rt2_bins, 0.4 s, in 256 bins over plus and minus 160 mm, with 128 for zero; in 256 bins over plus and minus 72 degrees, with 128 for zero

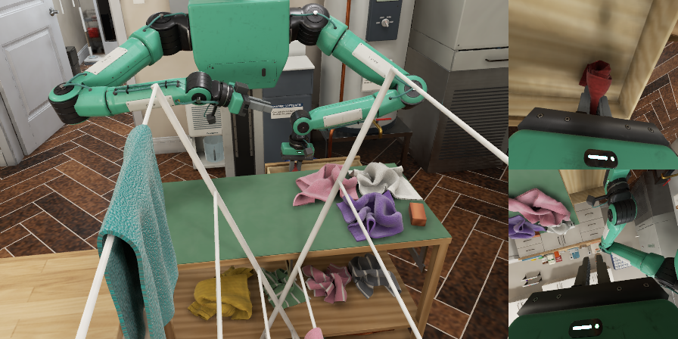R 391 52 1057, -12 91 -39, -99 -10 8, 13. L 258 161 727, 0 -11 -99, -1 -99 11, 11. Base. Camera 1498 -81 1531, -85 7 -53, 10 99 -4

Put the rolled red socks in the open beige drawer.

0 128 128 128 128 128 128 225 127 113 119 120 128 128 241 128 128 128
